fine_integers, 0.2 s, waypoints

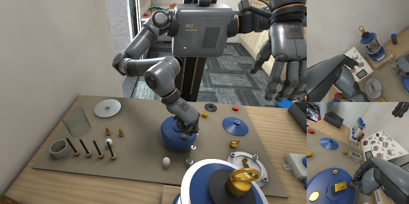R 594 -96 123, 0 0 -100, 46 89 0, 7, tips 16 36 123, 25 59 125, 6 59 124, -14 43 57. L 601 79 339, 0 0 -100, -100 0 0, 96, tips 17 13 122, 29 -106 123, 6 -107 125, -18 -107 121. Base. Camera 952 -176 562, -75 -7 -66, -8 100 -2
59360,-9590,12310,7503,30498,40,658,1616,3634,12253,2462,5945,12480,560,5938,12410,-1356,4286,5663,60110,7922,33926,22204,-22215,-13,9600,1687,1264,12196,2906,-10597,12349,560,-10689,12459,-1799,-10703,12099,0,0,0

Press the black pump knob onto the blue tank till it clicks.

59385,-9570,12049,7488,30426,254,0,2593,7939,9548,2263,3259,11088,560,3542,10912,-1337,4212,5619,60084,7919,33943,22203,-22215,-8,9600,1685,1263,12196,2906,-10597,12349,560,-10689,12459,-1799,-10703,12099,-1,0,6
